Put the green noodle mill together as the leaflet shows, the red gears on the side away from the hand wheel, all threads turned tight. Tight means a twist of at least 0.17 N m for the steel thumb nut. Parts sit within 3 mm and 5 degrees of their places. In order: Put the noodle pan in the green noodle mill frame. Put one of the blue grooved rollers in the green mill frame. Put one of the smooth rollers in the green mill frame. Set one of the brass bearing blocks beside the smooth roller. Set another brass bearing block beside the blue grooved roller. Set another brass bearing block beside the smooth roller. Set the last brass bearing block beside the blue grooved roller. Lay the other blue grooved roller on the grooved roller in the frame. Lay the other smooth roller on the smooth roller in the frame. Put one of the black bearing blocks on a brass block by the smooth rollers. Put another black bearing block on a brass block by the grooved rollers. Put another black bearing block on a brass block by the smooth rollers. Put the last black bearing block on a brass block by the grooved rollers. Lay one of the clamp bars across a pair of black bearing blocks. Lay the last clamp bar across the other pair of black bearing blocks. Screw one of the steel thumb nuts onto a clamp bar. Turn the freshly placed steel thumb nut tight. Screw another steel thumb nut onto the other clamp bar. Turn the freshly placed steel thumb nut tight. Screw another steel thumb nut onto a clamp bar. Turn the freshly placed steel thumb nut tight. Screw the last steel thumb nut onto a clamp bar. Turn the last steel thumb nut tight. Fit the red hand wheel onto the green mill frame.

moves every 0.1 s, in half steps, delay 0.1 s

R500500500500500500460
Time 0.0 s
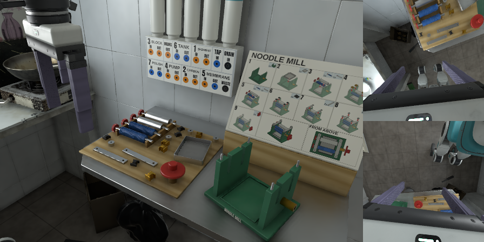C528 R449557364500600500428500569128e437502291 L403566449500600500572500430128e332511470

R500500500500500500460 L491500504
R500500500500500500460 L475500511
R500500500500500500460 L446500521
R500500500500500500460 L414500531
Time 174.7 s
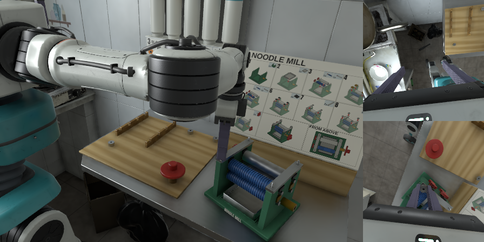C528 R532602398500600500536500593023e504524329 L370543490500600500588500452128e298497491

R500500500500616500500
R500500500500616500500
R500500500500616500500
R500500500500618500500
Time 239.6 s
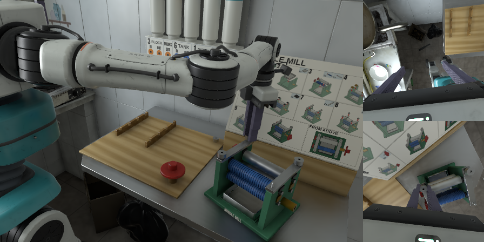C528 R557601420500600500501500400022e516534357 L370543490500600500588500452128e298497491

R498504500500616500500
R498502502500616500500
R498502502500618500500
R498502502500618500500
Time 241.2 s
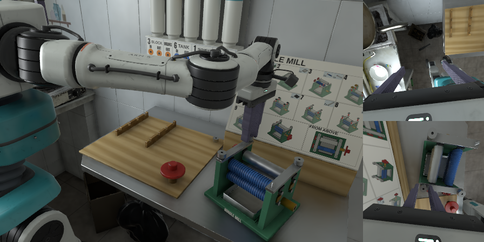C528 R556601420500600500435500424033e516534357 L370543490500600500588500452128e298498491

R500500500500382498500
R500500500500384498500
R500498500500384500500
R500500500500384500500
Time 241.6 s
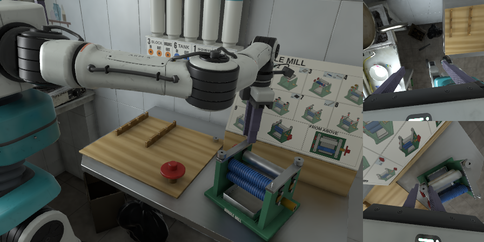C528 R556601420501600500519500402033e516534357 L370543490500600500588500452128e298498491

R500500500500384500500
R500500500500382500500e502492500
R500500500500382500500
R502498500500384500500
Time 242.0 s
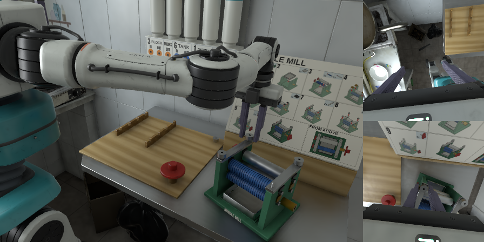C528 R556601420501600501594500465033e516533357 L370543490500600500588500452128e298498491

R500500500500384500500
R500500500500384500500
R500500500498384500500
R500500500498384500500
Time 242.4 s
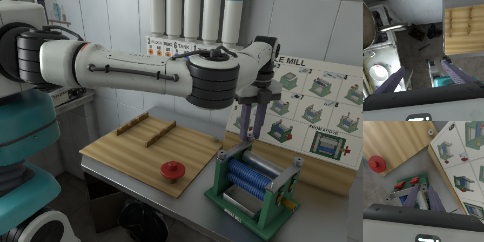C528 R556601420501600500586499551033e516534357 L370543490500600500588500452128e298498491

R500500500500384500500
R500500500500382500500
R500500500500382500500
R500500500500384500500
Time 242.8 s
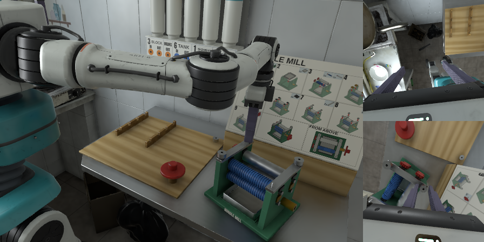C528 R556601420501600500524499597033e516534357 L370543490500600500588500452128e298498491

R500500500500384500500e502494500
R500500500500392500479
R500500500498434500500
R500500500498478500500
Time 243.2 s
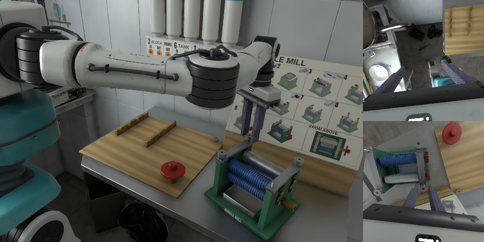C528 R556601420501600501446500584033e516533356 L370543490500600500588500452128e298498491

R500500500500496500500
hold
hold
R500500500500510500500
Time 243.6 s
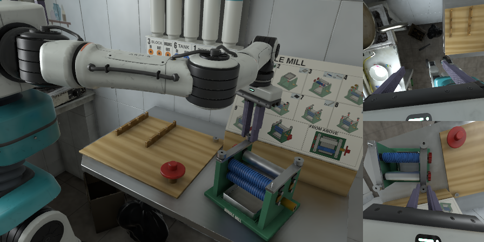C528 R556601420501600500442500582023e516533357 L370543490500600500588500452128e298498491

R500500500500550500500
R500500500500594500500
R500500500500614500500
R500500500502616500500
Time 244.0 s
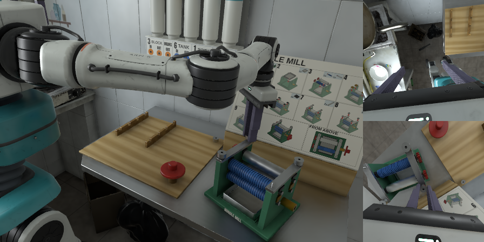C528 R556601420501600500488500599023e516534357 L370543490500600500588500452128e298498491

R500500500502616500500
R500500500500616500500
R500500500500616500500
R500500500500618500500e500492498
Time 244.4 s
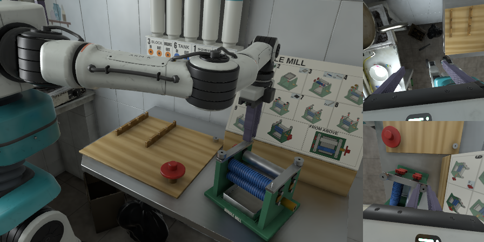C528 R556601420500600500577500564023e516534357 L370543490500600500588500452128e298498491

R500500500500618500500
R500500500500616500500
R500500500500616500500
R500500500500616500500
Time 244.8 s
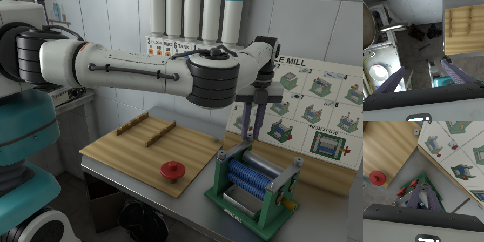C528 R556601420500600500599500490023e516533357 L370543490500600500588500452128e298498491

R500500500500616500500
R498500500500618500500
R498500500500618500500
R498500500500616500500
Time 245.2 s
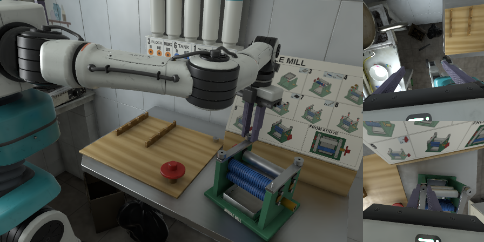C528 R557601420500600500554500416023e516534357 L370543490500600500588500452128e298498491

R498500500500616500500
R498500500500616500500
R498500500500616500500e500494498
R498500502500618500500
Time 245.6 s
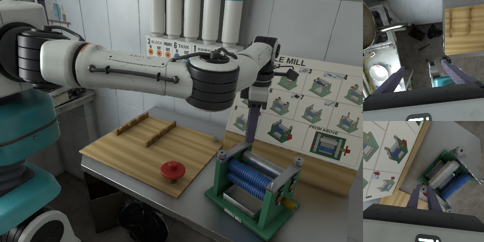C528 R557601420501600500458500409023e516534357 L370543490500600500588500452128e298497491

R498500502500618500500
R498500502500616500500
R500500502500616500500
R500500502500608500500
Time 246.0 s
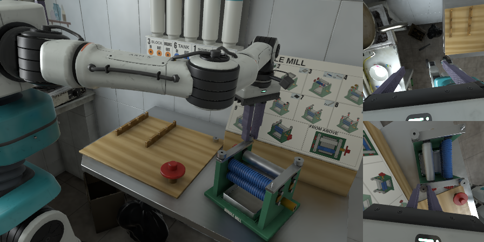C528 R556601420500600500403500477023e516534357 L370543490500600500588500452128e298497491

R500500502502568500500
hold
hold
R500500502500500500500
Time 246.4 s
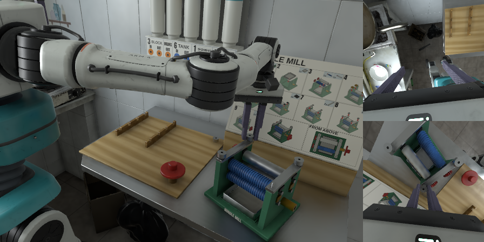C528 R556601420500600500400500507023e516534357 L370543490500600500588500452128e298497491

hold
hold
R500500502500500500510
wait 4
R500500498
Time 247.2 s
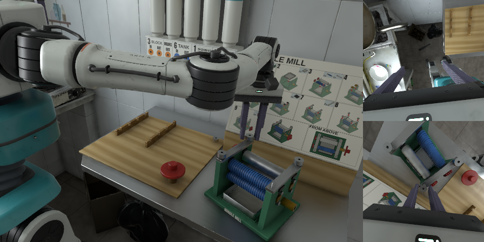C528 R556601421500600500400500507033e516534357 L370543490500600500588500452128e298497491

R500500498500492500500
R500500498500450500500
R500500500500406500500
R500500500500386500500
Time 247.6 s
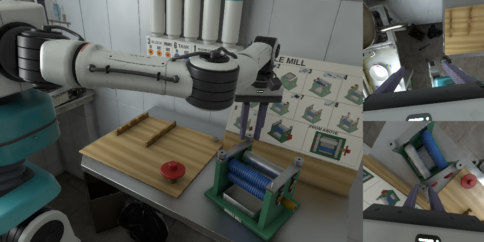C528 R556601420500600500402500480033e516534357 L370543490500600500588500452128e298497491

R500500500500384500500
R500500500500384500500e500494498
R500500500500384500500
R500500500500384500500
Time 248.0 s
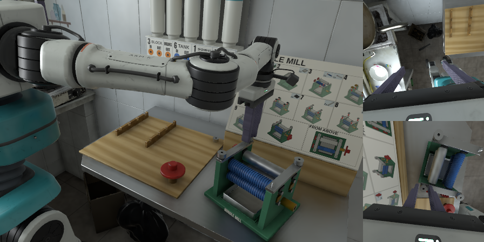C528 R556601420500600500444500417033e516534357 L370543490500600500588500452128e298498491

R500500500500382500500
R500500500500382500500
R500500500500384500500
R500500500500384500500
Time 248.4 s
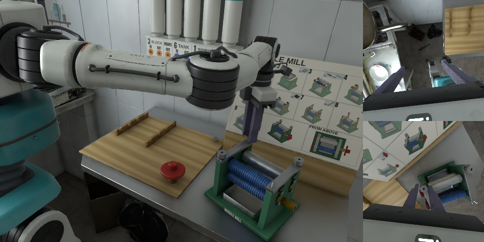C528 R556601420500600500531500405033e516534357 L370543490500600500588500452128e298498491

R500500500500384500500
R500500500500384500500
R500500500500382500500e500492498
R500500500500382500500
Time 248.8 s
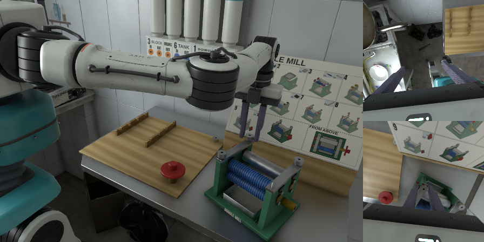C528 R556601420501600500593499464033e516534357 L370543490500600500588500452128e298498491

R500500500500384500500
R500502498500384500500
R500500498500384500500
R500498500500384500500
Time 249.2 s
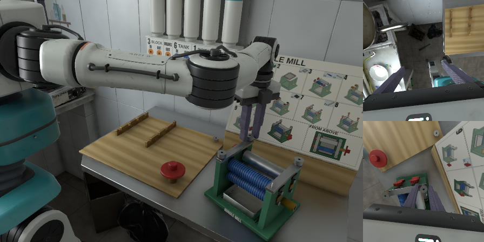C528 R556601420501600500586499551033e516533357 L370543490500600500588500452128e298497491

R500500500498384500500
R500500500498384500500
R500500500500382502500
R500500500500382502500
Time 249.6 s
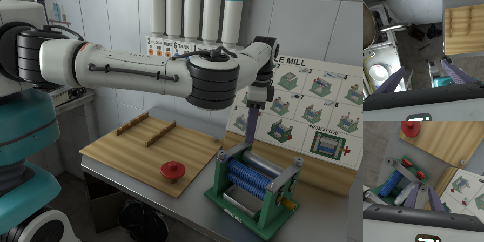C528 R556601420501600500502500600033e516534357 L370543490500600500588500452128e298497491

R500500500500392500480
R500500500500434498500
R500500500500478500500
hold
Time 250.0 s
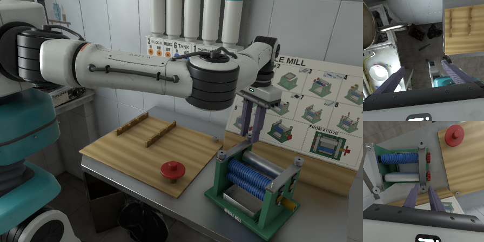C528 R556601420501600500444500583032e516534357 L370543490500600500588500452128e298497491

hold
hold
R500500502500508500500
R500500502500550500500e500492498
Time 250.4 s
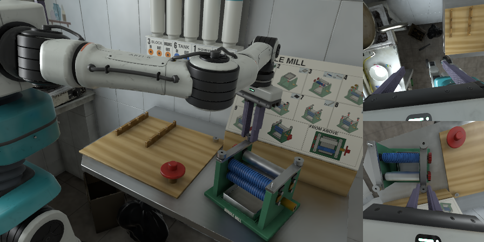C528 R556601420500600500443500582024e516534357 L370543490500600500588500452128e298497491

R500500500500594500500
R500500500500612500500
R500500500500616500500
R500500500500618500500
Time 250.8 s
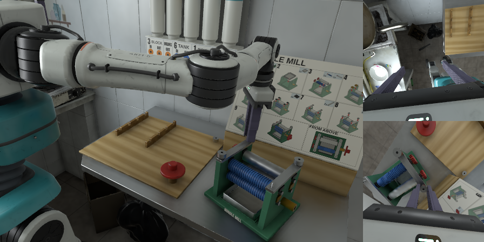C528 R556601420500600500510500600023e516533357 L370543490500600500588500452128e298497491

R500500500500618500500
R500500500500616500500
R500500500500616500500
R500500500500616500500
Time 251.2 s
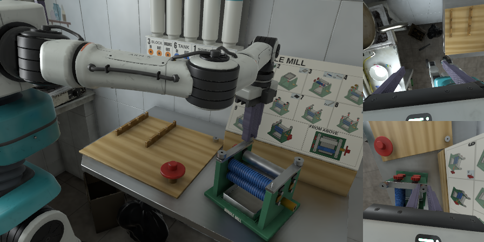C528 R556601420500600500590500545023e516534357 L370543490500600500588500452128e298497491

R500500500500616500500
R500500500500618500500
R500500500500618500500e500494498
R498500500500616500500
